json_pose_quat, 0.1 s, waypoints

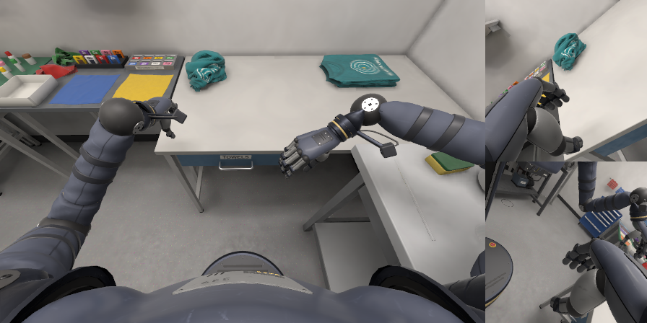R 384 -158 938, -10 24 -97, -35 90 26, 57, tips 14 11 124, 21 83 126, 4 83 125, -13 83 122, -28 85 110. L 537 219 973, 25 0 -97, -97 -1 -25, 62, tips 15 -9 124, 21 -85 126, 4 -85 125, -13 -86 121, -27 -88 109. Base. Head 0 56. Camera 122 0 1375, 56 0 -83, 0 -100 0
{"right": {"position": [0.384, -0.158, 0.938], "rotation": [0.025, 0.183, -0.974, -0.129], "gripper": 0.057, "thumb": [0.014, 0.011, 0.124], "index": [0.021, 0.083, 0.126], "middle": [0.004, 0.083, 0.125], "ring": [-0.013, 0.083, 0.122], "little": [-0.028, 0.085, 0.110]}, "left": {"position": [0.537, 0.219, 0.973], "rotation": [0.086, -0.703, 0.700, -0.089], "gripper": 0.062, "thumb": [0.015, -0.009, 0.124], "index": [0.021, -0.085, 0.126], "middle": [0.004, -0.085, 0.125], "ring": [-0.013, -0.086, 0.121], "little": [-0.027, -0.088, 0.109]}, "base": [0.000, 0.000, 0.000], "head": [-0.001, 0.976]}

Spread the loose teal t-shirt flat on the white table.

{"right": {"position": [0.395, -0.169, 0.949], "rotation": [0.005, 0.039, -0.990, -0.139], "thumb": [0.015, 0.011, 0.124], "ring": [-0.013, 0.084, 0.122], "little": [-0.027, 0.085, 0.110]}, "left": {"position": [0.536, 0.219, 0.972], "thumb": [0.015, -0.008, 0.124], "ring": [-0.013, -0.085, 0.121], "little": [-0.027, -0.087, 0.109]}, "head": [-0.001, 0.968]}
